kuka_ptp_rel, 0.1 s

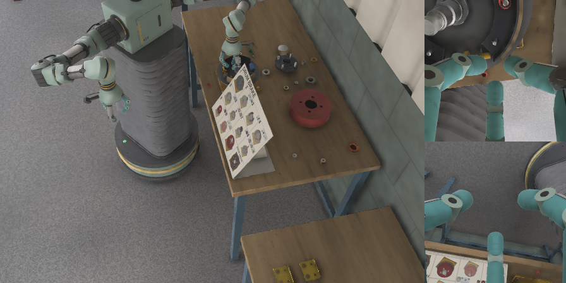R joints 133 75 -109 106 -127 139 28, 379 -451 271, 0 0 -100, -64 77 0, 50, tips 0 -33 147, 29 16 147, -28 17 147. L joints 103 38 -96 110 -115 108 22, 462 167 162, 1 0 -100, 97 -26 1, 21, tips 0 18 146, 16 -9 146, -16 -9 146. Torso joints 332. Base. Camera 1405 -999 1518, -41 45 -80, 74 67 0

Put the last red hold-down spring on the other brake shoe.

R: GRIP(50.1)
L: PTP_REL {A1 -1.98, A2 -0.97, A3 0.63, A4 3.12, A5 -1.16, A6 -0.34, A7 6.11}
L: GRIP(21.1)
